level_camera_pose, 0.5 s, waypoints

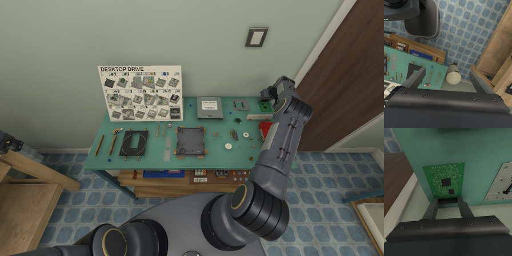R 459 707 723, 0 90 44, -100 0 0, 47. L -483 399 168, 0 100 0, -97 0 -26, 110. Base. Head -15 54. Camera 724, 0 81 58, 100 0 0
R615677431500590544400500500047 L379600292500600500403500474110 B500500500 E500500

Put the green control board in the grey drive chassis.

R614674431500590544400500499037
